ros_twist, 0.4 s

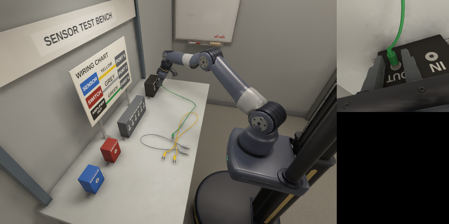R 668 -385 938, 31 0 -95, 0 100 0, 30. Base. Camera 295 638 1583, 23 -73 -64, -96 -28 -2

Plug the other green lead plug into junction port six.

twist: {linear: {x: -0.002, y: 0.000, z: 0.009}, angular: {x: 0.00, y: 0.00, z: 0.00}}
gripper: {position: 0.030}
cmd_vel: {linear: {x: 0.000, y: 0.000}, angular: {z: 0.000}}
